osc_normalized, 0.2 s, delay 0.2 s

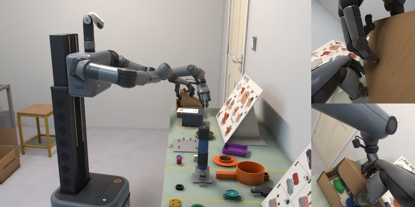R 603 131 109, 19 4 -98, 84 51 18, 59, tips 18 10 123, 27 88 125, 6 85 125, -13 40 67. L 717 150 55, 19 -11 -97, -31 94 -17, 36, tips 18 -21 123, 26 -73 125, 6 -73 125, -13 -40 67. Base. Camera 867 -1695 582, -23 93 -27, 97 24 0

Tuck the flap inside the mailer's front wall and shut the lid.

[-0.028, -0.002, -0.011, 0.000, 0.000, 0.000, 0.01, -0.004, -0.008, 0.002, -0.006, -0.007, -0.001, 0.000, 0.000, 0.000, 0.000, 0.000, 0.000, 0.000, 0.000, 0.000, 0.000, 0.000, 0.000, 0.26, 0.000, 0.000, 0.000, 0.000, 0.000, 0.000, 0.000, 0.000, 0.000, 0.000, 0.000, 0.000, 0.000, 0.000, 0.000]
